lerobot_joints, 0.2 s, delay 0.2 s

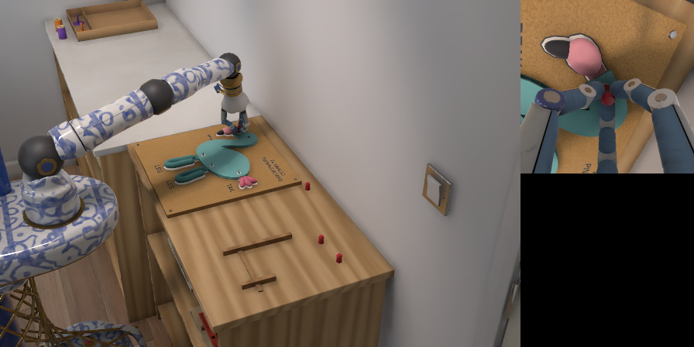R joints -8 75 51 38 -49 69 49, 694 282 46, 15 13 -98, 97 -22 12, 9, tips 0 -12 146, 11 6 146, -12 7 146. Torso joints 519. Base. Camera 45 -1510 1151, 31 77 -56, 92 -38 -2
{"j1.pos": -8.3, "j2.pos": 75.1, "j3.pos": 51.2, "j4.pos": 37.8, "j5.pos": -48.9, "j6.pos": 68.9, "j7.pos": 49.5, "grip.pos": 7, "thumb_x.pos": 0.0, "thumb_y.pos": -12.0, "thumb_z.pos": 145.8, "index_x.pos": 11.0, "index_y.pos": 5.9, "index_z.pos": 145.6, "middle_x.pos": -11.5, "middle_y.pos": 6.8, "middle_z.pos": 146.2, "t1.pos": 518.6, "forward.pos": 0.0, "left.pos": 0.0, "turn_left.pos": 0.0}

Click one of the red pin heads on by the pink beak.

{"j1.pos": -8.5, "j2.pos": 76.3, "j3.pos": 50.7, "j4.pos": 37.7, "j5.pos": -49.0, "j6.pos": 67.8, "j7.pos": 49.4, "grip.pos": 0, "thumb_x.pos": -1.0, "thumb_y.pos": -1.8, "thumb_z.pos": 140.7, "index_x.pos": -1.2, "index_y.pos": -1.2, "index_z.pos": 138.6, "middle_x.pos": 2.8, "middle_y.pos": -2.5, "middle_z.pos": 137.8, "t1.pos": 518.2, "forward.pos": 0.0, "left.pos": 0.1, "turn_left.pos": 0.0}
